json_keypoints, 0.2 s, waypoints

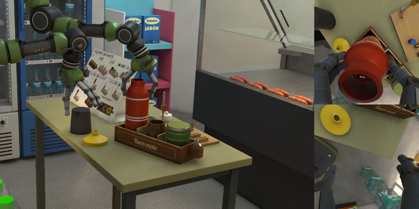R 397 -149 176, 32 -27 -91, 71 -57 41, 126, tips 0 -75 146, 12 74 147, -12 74 147. L 606 -24 196, -12 1 -99, 99 -12 -12, 81, tips 0 49 145, 12 -49 147, -12 -49 146. Base. Camera 433 -1788 666, 13 95 -28, 99 -13 5
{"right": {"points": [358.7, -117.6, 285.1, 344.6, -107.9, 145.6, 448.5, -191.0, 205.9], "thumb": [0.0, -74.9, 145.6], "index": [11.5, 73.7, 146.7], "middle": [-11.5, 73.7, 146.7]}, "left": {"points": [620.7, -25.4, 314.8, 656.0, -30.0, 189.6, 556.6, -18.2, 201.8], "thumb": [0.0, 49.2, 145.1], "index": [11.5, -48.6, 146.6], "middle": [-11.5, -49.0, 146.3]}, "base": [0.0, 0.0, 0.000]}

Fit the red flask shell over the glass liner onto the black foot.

{"right": {"points": [358.2, -117.7, 285.2, 344.2, -108.1, 145.7, 448.1, -191.1, 206.1], "index": [11.5, 73.6, 146.8], "middle": [-11.5, 73.6, 146.8]}, "left": {"points": [619.2, -26.5, 315.0, 646.6, -35.4, 190.8, 563.9, -12.7, 200.9], "thumb": [0.0, 19.4, 141.2], "index": [11.5, -24.7, 144.6], "middle": [-11.5, -23.2, 144.3]}, "base": [-0.1, 0.1, 0.000]}
